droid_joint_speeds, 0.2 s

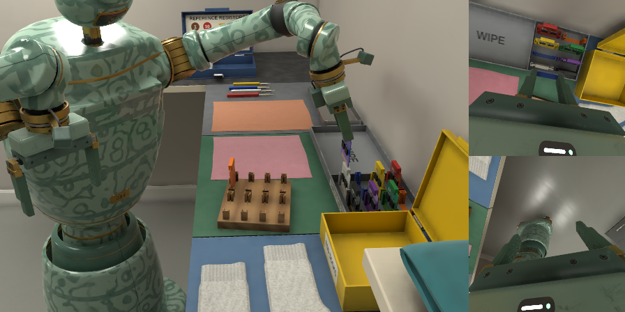R joints 143 62 -100 126 -105 121 -156, 417 -257 185, 0 0 -100, -2 -100 0, 110. L joints 135 42 -108 92 127 -111 126, 619 288 168, 23 24 -94, 69 -72 -1, 39. Torso joints 168. Base. Camera 1088 -557 595, -61 65 -46, 74 68 -2

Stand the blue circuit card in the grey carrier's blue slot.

[0.00, 0.00, 0.00, 0.00, 0.00, 0.00, 0.00, 0.00, -0.18, 0.10, 0.08, -0.40, -0.20, 0.07, -0.49, 0.74, 0.000, 0.000, 0.000, 0.00]
